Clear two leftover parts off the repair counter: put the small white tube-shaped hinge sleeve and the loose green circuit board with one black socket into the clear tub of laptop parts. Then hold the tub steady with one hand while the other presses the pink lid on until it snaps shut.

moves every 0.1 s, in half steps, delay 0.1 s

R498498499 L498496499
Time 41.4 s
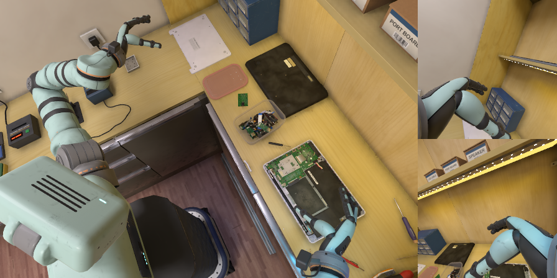C566 R534649274471546584594498534080t513490603i518589604m503590605e510676173 L438633389583540537536511407081t513510603i518411604m503411605e345650367

Rm500499500
R499496497i498500500m500484499
Ri496500500m500463488
Ri496500500m501453468
Ri497500500m502465463 L498498496
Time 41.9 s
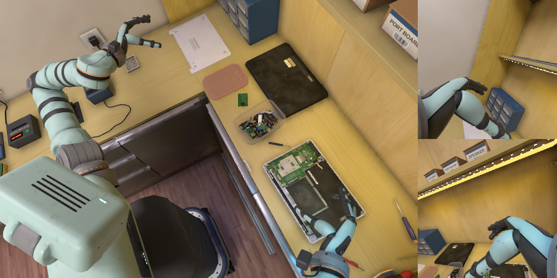C566 R534649274471546584594499534072t513490603i515589604m503561599e510676173 L438632389583541537536511407081t513510603i518411604m503411605e345650367

Rm501485474
hold
Rm500499495
Rm500500496
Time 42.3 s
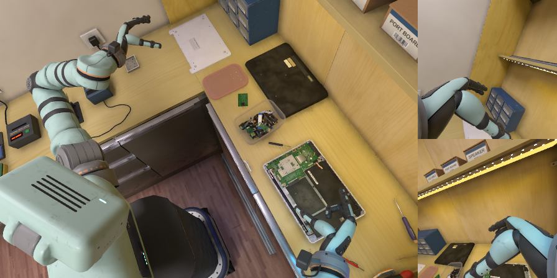C566 R534649274471546584594499534060t513490603i513589604m505537566e510676173 L438633389583541537536511407081t513510603i518411604m503411605e345650367

Lm500501500
Li498500500m500516499
Li496500500m500537488
Li496500500m501546468
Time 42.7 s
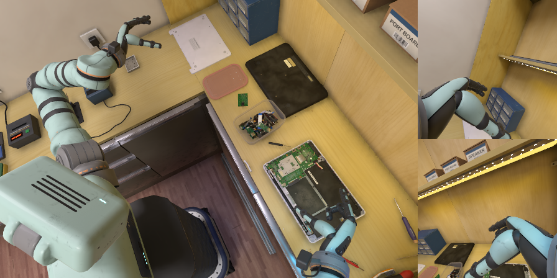C566 R534649274471546584594499534061t513489603i513589604m505537563e510676173 L438633389583541537536511407081t513510603i517411604m503421605e345650367

Li497500500m502535463
Lm501515474
hold
Lm500501495
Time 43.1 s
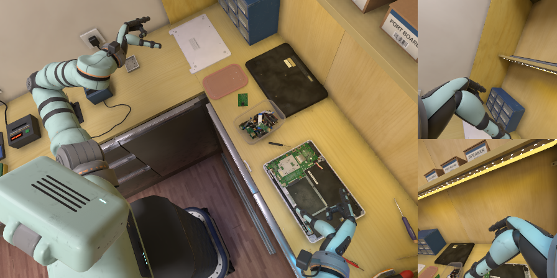C566 R534649274471546584594499534061t513489603i513589604m505537563e510676173 L438633389583541537536511407061t513510603i513411604m505463567e345650367

Lm500500496
hold
L501502503501502506500
L506510509500506514500e508504505
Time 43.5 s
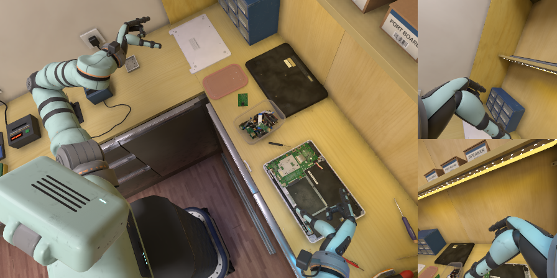C566 R534649274471546584594499534061t513489603i513589604m505537563e510676173 L438633389583541537536511407061t513511603i513411604m505463563e345650367

L511518516499510523500e517514511
L518526521498516532500e524518515
R498498499 L523532524500522540500e526524519
Re501500503 L529540526501530546500e533524519
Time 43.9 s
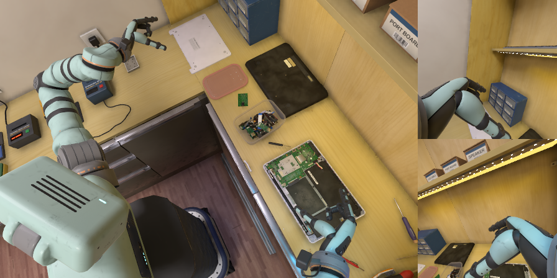C566 R534649273471546584594499534061t513489603i513589604m505537563e510676173 L440638392578555531527516405061t513511603i513411604m505463563e348653369

L533546526504538550500e536526518
L537548524506544554500e544522521
L544550521509552556500e551524524
L549550517513560554500e557520522
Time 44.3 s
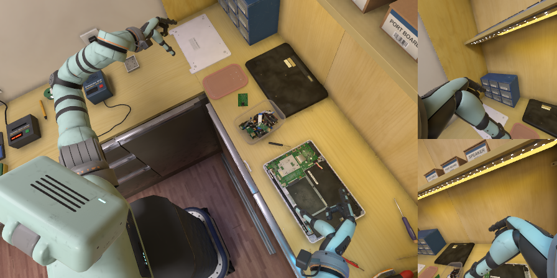C566 R534649274471546584594499534061t513489603i513589604m505537563e510676173 L448651398554583512486522403061t513511603i513411604m505463563e356658373

L552546515515566550500e560516522
L553540510517570547500e561512520
L554532508522572543500e562506518
L552526507524572537500e561504516
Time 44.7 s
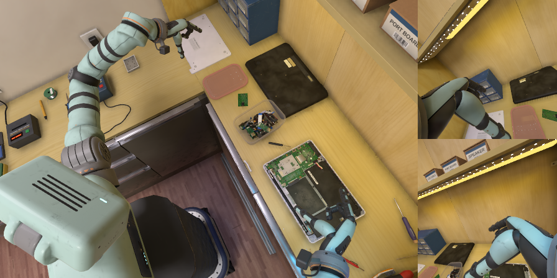C566 R534649274471546584594499534061t513489603i513589604m505537563e510676173 L459662401522598504434518427061t513511603i513411604m505463563e369661378

L551522506526570531500
L548514507526564526500
L541506507525558521500e551488509
L534502505522550517500e539486506
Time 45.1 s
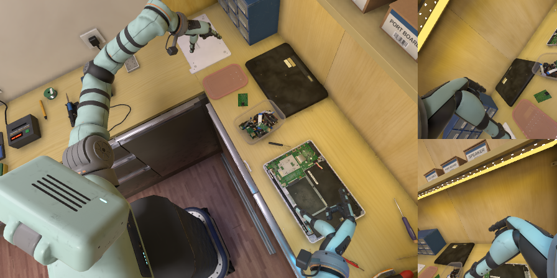C566 R534649274471546584594499534061t513489603i513589604m505537563e510676172 L470667404503599517405508471061t513511603i513411604m505463563e382661381

L530500505519542512500e533486504
L522498502516532508500e527492503
L513496501511522505500e521498501
L506496502506510502500
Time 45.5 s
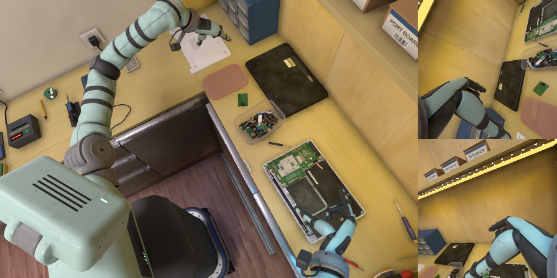C566 R534649274471546584594499534061t513489603i513589604m505537563e510676172 L476667406501596530400500501061t513511603i513411604m505463563e388657382

L501496498503504499500
hold
hold
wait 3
L495492497
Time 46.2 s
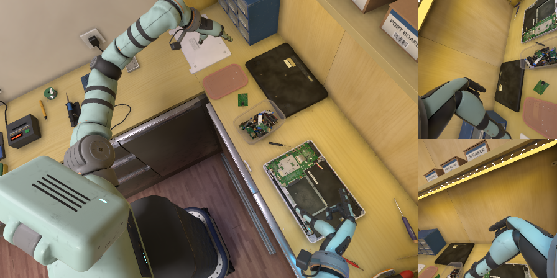C566 R534649274471546584594499534061t513489603i513589604m505537563e510676172 L477667406501595531400500504061t513511603i513411604m505463563e389657382

hold
hold
hold
R484506514493500496500t500503501i500498501
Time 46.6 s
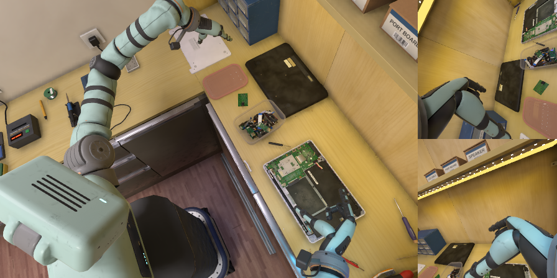C566 R534649274471546584594499534061t513489603i513589604m505537563e510676172 L476666406501595531400500504061t513511603i513411604m505463563e389657382

R468518534485498493500t500508501i500493501
R454528554478496490500t500510498i500489497
R445534564472496489500t500512492i500488491
R439538570470496488500t500511487i500491488e526476578
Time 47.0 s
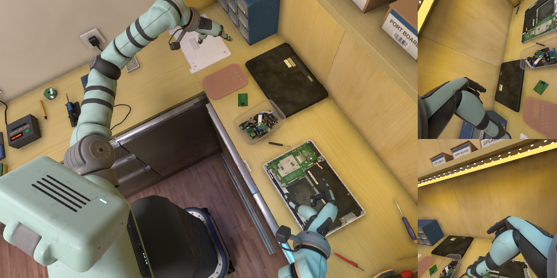C566 R527654283472558577593498536045t513499603i513578605m505537563e513674178 L476666406501595531400500504061t513511603i513411604m505463563e389657382

R437540572468496487500t500510489i500492489e523478591
R436540573468496487500t500511493i500490494
R436538573469494489500t501510497i501490497
R437540572469494489500t500504499i500497499m500500499
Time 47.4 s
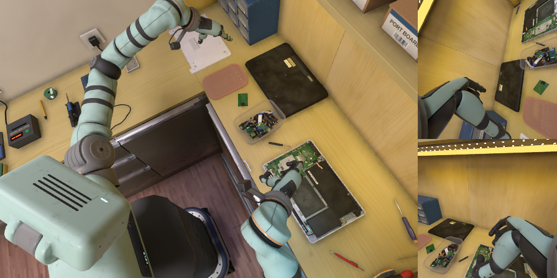C566 R513665299476577559592498539025t513513591i513565592m505537563e518668196 L476666406501595531400500504061t513511603i513411604m505463563e389657382

R437540572468496487500t500509498i501493498m500500497
R439538570469496485500t500501500i500498500m501500500
R443536566473496487500m500500501
R455528552478496490500t500499500i500497500m500500501
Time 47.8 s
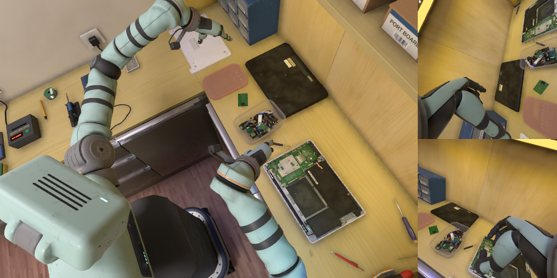C566 R500675314483591538590499543016t513519590i514559591m505537562e517660220 L476666406501595531400500504061t513511603i513411604m505463563e389657382

R466520535484498495500t501507498i502491497m500500498
R483508515492500497500t500501500i500501500m500500501
R494500501m500500501
Rt500497501
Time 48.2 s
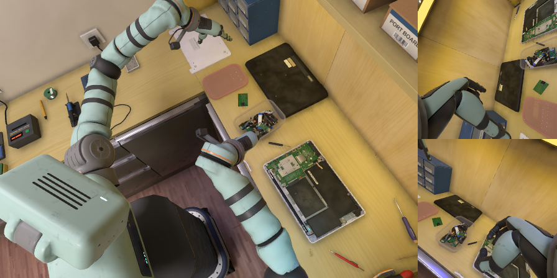C566 R495679321486595528590500544013t514521590i515556590m505537562e512656233 L476667406501595531400500504061t513511603i513411604m505463563e389657382

hold
hold
hold
R498494496
R498492496
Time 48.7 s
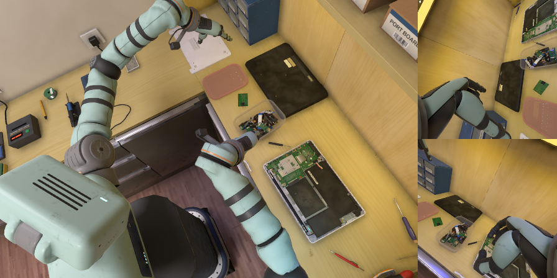C566 R494679321486595529590500544016t514519590i514560591m505537562e512656233 L476666406501595531400500504061t513511603i513411604m505463563e389657382

hold
hold
hold
R499502497 L499500497
R499514497e506514502 L501514498e498498503
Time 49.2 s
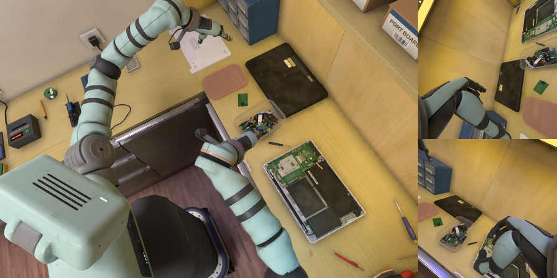C566 R494678321486595529590500544017t514519590i514560591m505537562e512656233 L476666406501595531400500504061t513511603i513411604m505463563e389657382

R499528497501500503500e515520503 L501530498499500502500e492500505
R501542498e520528506 L501542498e494514506
R503550499e522530507 L503550499e492520505
R501552498e522532507 L500554500500500500500e491524503
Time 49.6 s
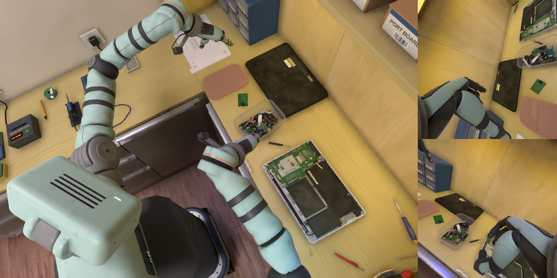C566 R494686321485595529590501544017t514519590i514560591m505537562e515660234 L477674406500595531400499504061t513511603i513411604m505463563e387658382

R499544497e521530509 L497544498e493522503
R498536496e520530510 L495534497e496520502
R498536496e519528512 L495534497e497522501
R499538497e520526510 L497538498e500522500
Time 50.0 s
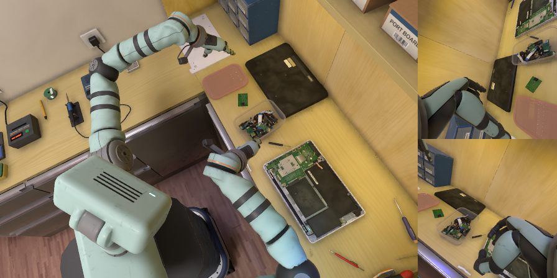C566 R495696321485595529590501544017t514519590i514560591m505537563e520666235 L477684406500595531400499504061t513511603i513411604m505463563e385662383

R499536497e519524512 L498538496e503536502
R499532497e519520512 L497534493e509560508
R498532496e517514511 L495530497e512576510
R495524497e514506511 L493522496e514576511
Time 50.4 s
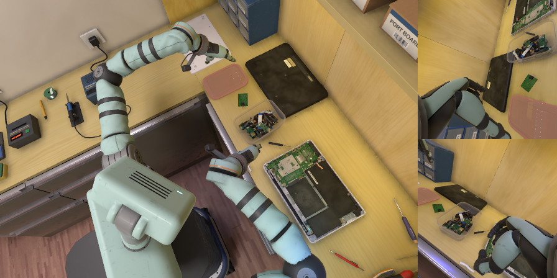C566 R495706321485595529590501544017t514519590i514560591m505537563e524671237 L477694406500595531400499504061t513511603i513411604m505463563e385671383

R495510497e507492507 L492508495501500498500e512554508
R496496495499500497500e499482502 L493496496e504520500
Re498488499 L494490494
hold
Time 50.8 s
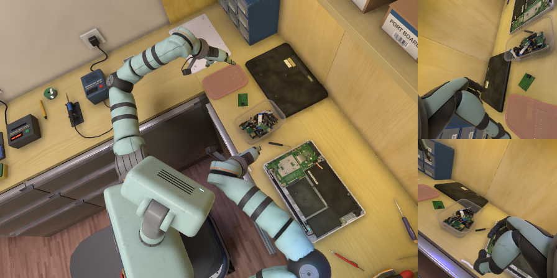C566 R495709321486595529590500544017t514519590i514560591m505537563e525669239 L477697406501595531400500504061t513511603i513411604m505463563e387684385

hold
hold
R502524501499498502500
R500550500501498503500
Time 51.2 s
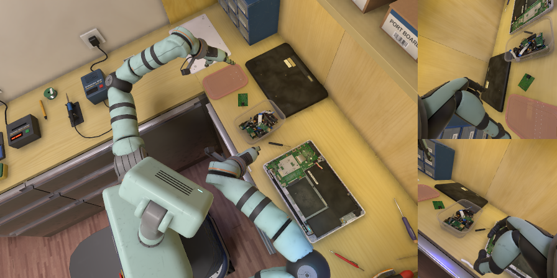C566 R494709321486595529590500544017t514519590i514560591m505537563e525668239 L476697406501595531400500504061t513511603i513411604m505463563e386684385

R503574499501498503500
R504588500498498503500
R502576501
R500554500501500503500
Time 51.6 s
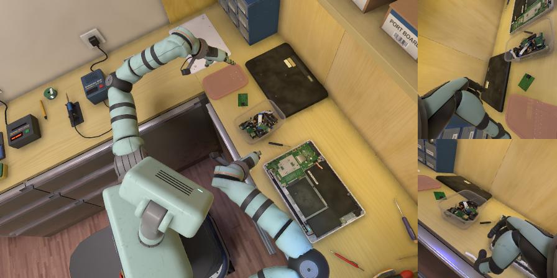C566 R495722321484595528589502545017t514519590i514560591m505537563e527679240 L476697406501595531400500504061t513511603i513411604m505463563e386683385

R498528499
hold
hold
hold
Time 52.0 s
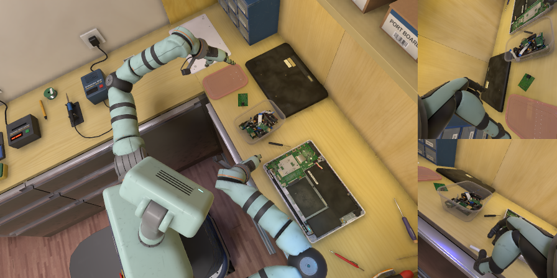C566 R495732322482594528589503545017t514519590i514560591m505537563e527685240 L476697406501595531400500504061t513511603i513411604m505463563e386684385

R502512497
R505526496499500497500
R504530498500502496500
R504526498
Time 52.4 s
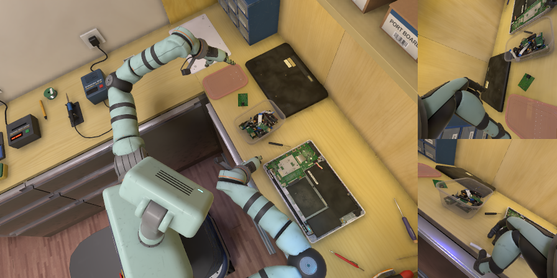C566 R496736322483595527589503545017t514519590i514560591m505537563e527687240 L476697406501595531400500504061t513511603i513411604m505463563e386684385

R501520498
R499514497
R499512497
R499512497
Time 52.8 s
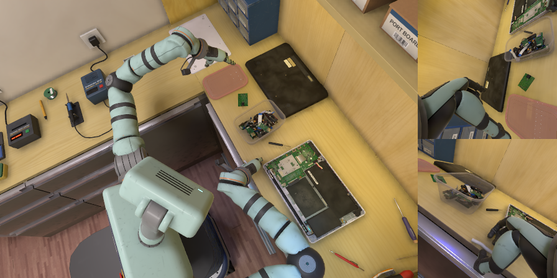C566 R496741322485595528590501545017t514519590i514560591m505537563e527691240 L476697406501595531400500504061t513511603i513411604m505463563e386684385

hold
hold
R497498498t501503500i500498501
R495496497t501505500i500496501
hold
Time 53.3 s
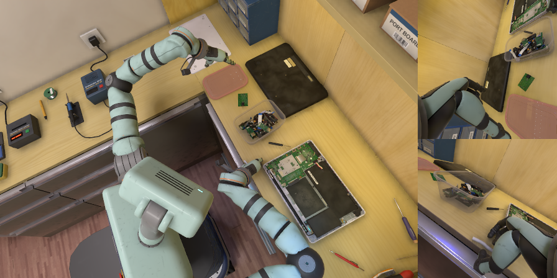C566 R497742322485595528590501544016t514519590i514559590m505537563e527692240 L476697406501595531400500504061t513511603i513411604m505463563e386684385

R498496496t500503500i500496501
Ri501496501
Rt500502500i501495500
Rt500502500i501495500
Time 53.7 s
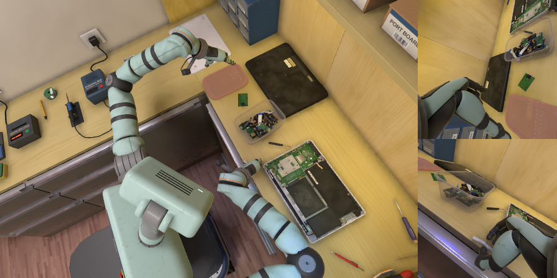C566 R496742321485595528590501544009t515524591i515555592m505537562e527692240 L476697406501595531400500504061t513511603i513411604m505463563e386684385

Rt500503500i500495500
Rt500503500i500495500
Ri500495500
Rt500503500i501495500
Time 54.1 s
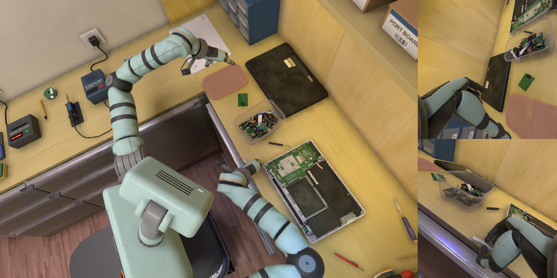C566 R496742321485595528590502544003t515527591i515549592m505537562e527692240 L476697406501595531400500504061t513511603i513411604m505463563e386684385

Rt500503500i501495500
Rt500500499i500499499
Rt500504498i500496497m500500498
Rt501507496i501493495m500500497
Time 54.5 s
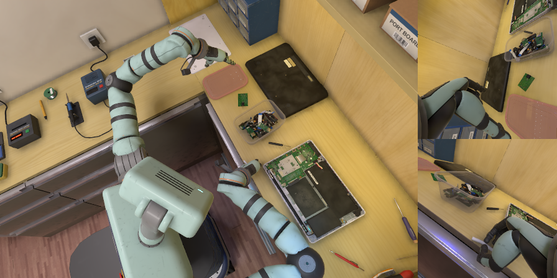C566 R496742321485595528590502544000t515528591i516545593m505537562e527692240 L476697406501595531400500504061t513511603i513411604m505463563e386684385

Rt501509496i502492495
R498490499t501510496i502491495m500500497
R500476500t501508497i502492496
R501462503t501505498i501495497m500500497
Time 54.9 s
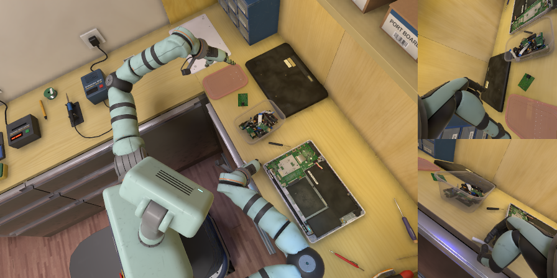C566 R496742321484595528590502544000t515529590i516545592m505537560e527691240 L476697406501595531400500504061t513511603i513411604m505463563e386684385

R502452508t501504498i501496497
R506440513m500500497
R510430518
R509434520m500500498
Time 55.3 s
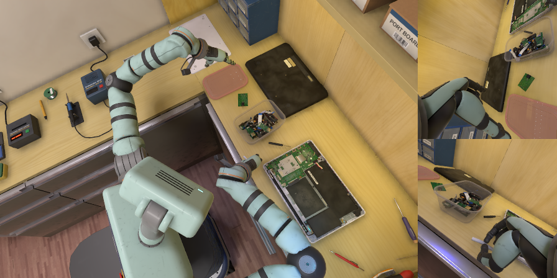C566 R497732324484595528590502544000t515529590i516545592m505537556e527685241 L476697406501595531400500504061t513511603i513411604m505463563e386684385

R506446516
R503464509
hold
hold
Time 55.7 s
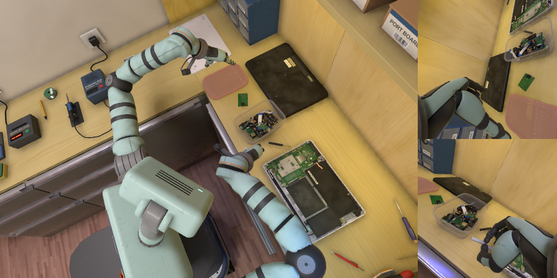C566 R499720328484595528590502544000t515529590i517545592m505537554e526678242 L476697406501595531400500504061t513511603i513411604m505463563e386684385

hold
hold
R507496512501492498500
R513496528501482498500
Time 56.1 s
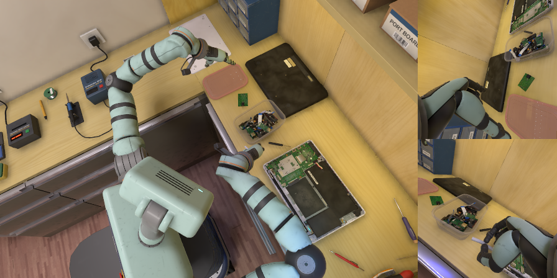C566 R499720328484595528589501545000t515529590i517545592m505537554e526678242 L476697406501595531400500504061t513511603i513411604m505463563e386684385

R520496543500474500500i500495498m500501499
R524494556502470501500t500505498i500494497
R527494562503466499500t501506497i501493496
R527496562504466498500t501508496
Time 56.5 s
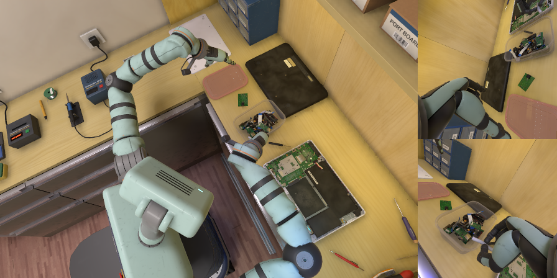C566 R503720337480595524580502560000t515529590i516545592m505538553e525684244 L476697406501595531400500504061t513511603i513411604m505463563e386684385

R528494563504466498500i501492495
R528494563503464499500t501509495i501491494
R527494565503464499500
R527496562503466499500t502510496i500490494
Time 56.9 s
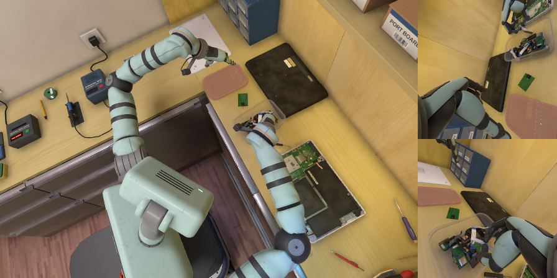C566 R510720353474595517559502581000t515529590i517544592m505538553e520689252 L476697406501595531400500504061t513511603i513411604m505463563e386684385

R522510555504470498500i501490494
R518526542506476499500
R509540523503488499500
R502548504
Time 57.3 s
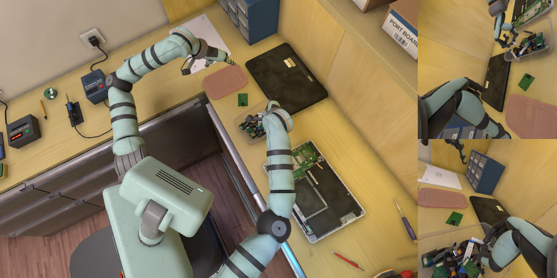C566 R514724364470595513541501591000t515529591i517544592m505538553e510691263 L476697406501595531400500504061t513511603i513411604m505463563e386683385

R499542497503500499500
R498530496
R498514496501500498500
R498502496
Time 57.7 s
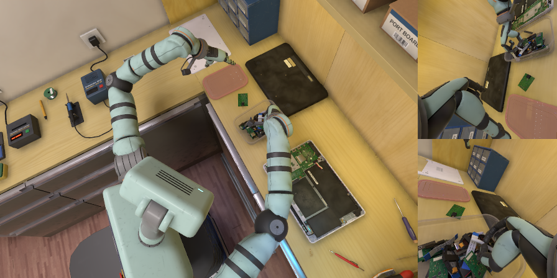C566 R515733365471595513540500592000t516529591i517544592m505538553e509696264 L477697406501595531400500504061t513511603i513411604m505463563e386684385

hold
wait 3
R499496494
hold
R499496494
